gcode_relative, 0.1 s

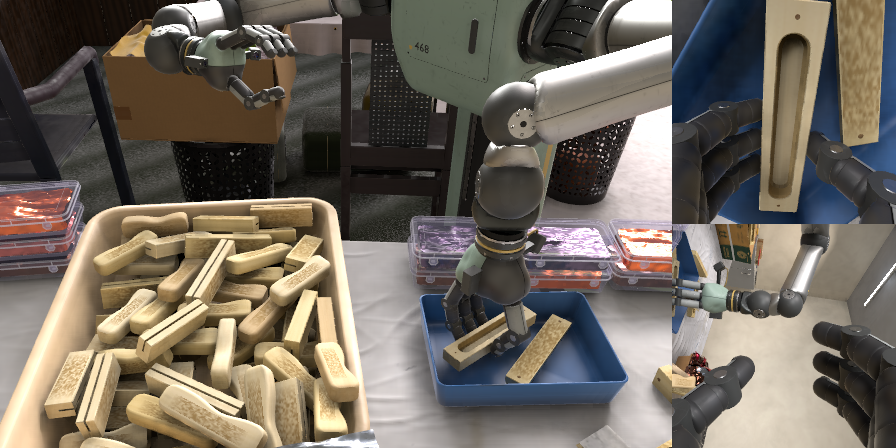R 508 -17 308, -24 97 6, -21 -11 97, 42, tips 0 -31 145, 23 29 147, 0 29 146, -23 29 146. L 478 385 44, 1 3 -100, 10 99 3, 26, tips 0 22 144, 23 -21 147, 0 -21 146, -23 -21 147. Camera 1017 690 640, -54 -61 -57, -75 66 0

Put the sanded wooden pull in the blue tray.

T1 G91 G1 X0.0 Y0.0 Z0.0 A0.0 B0.0 C0.0 S41.8
T2 G91 G1 X-0.1 Y0.1 Z-6.4 A0.0 B0.0 C0.0 S11.5
